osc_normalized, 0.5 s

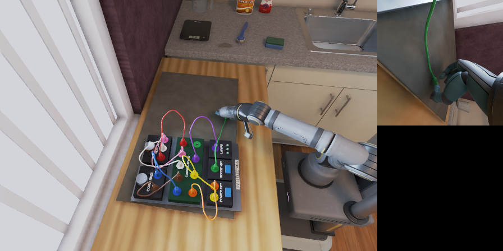R 476 -105 922, -11 -58 -81, 98 -19 0, 10, tips 15 23 90, 14 56 91, 6 37 63. Base. Camera 548 506 1623, 9 -61 -79, -99 -14 -1

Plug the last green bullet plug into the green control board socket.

[0.003, -0.005, -0.051, 0.000, 0.000, 0.000, 0.73, 0.000, 0.000, 0.000, 0.000, 0.000, 0.000, 0.000, 0.000, 0.000, 0.000, 0.000, 0.000]
